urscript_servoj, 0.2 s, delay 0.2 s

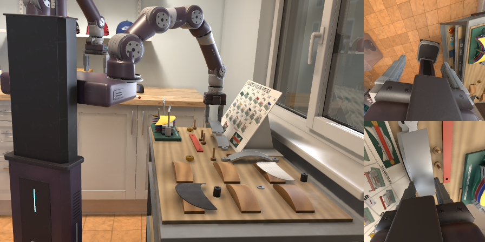R joints 36 47 22 79 0 32 120, 427 -456 110, 0 0 -100, -41 91 0, 50. L joints -10 7 23 107 0 42 10, 393 129 290, 0 0 -100, 0 -100 0, 94. Torso joints 849. Base. Camera -1035 -738 455, 93 27 -24, 30 -95 6
servoj([0.6278, 0.8167, 0.3875, 1.3767, 0.0000, 0.5528, 2.0898]) # right
rq_move(120) # right
servoj([-0.1721, 0.1162, 0.4097, 1.8756, -0.0016, 0.7414, 0.1734]) # left
rq_move(0) # left
set_torso([0.849])
set_base([0.000, 0.000, 0.0000])

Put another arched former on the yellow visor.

servoj([0.4487, 0.6034, 0.4297, 1.5698, -0.0033, 0.5414, 2.2617]) # right
rq_move(147) # right
servoj([-0.1735, 0.1155, 0.4100, 1.8763, -0.0012, 0.7402, 0.1744]) # left
set_base([0.000, 0.000, -0.0006])
